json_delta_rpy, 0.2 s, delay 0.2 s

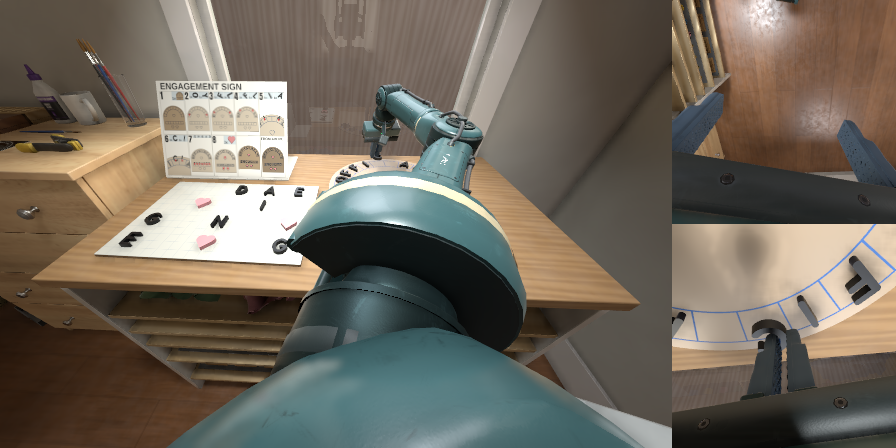R 167 -863 871, 16 -34 -93, 90 44 0, 7. L 378 175 1136, 0 0 -100, 0 100 0, 110. Base. Head -72 40. Camera 56 -81 1196, 24 -73 -64, -95 -31 0

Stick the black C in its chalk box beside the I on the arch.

{"right": {"position": {"x": -0.5, "y": -0.9, "z": -0.3}, "grip": 0.00}}
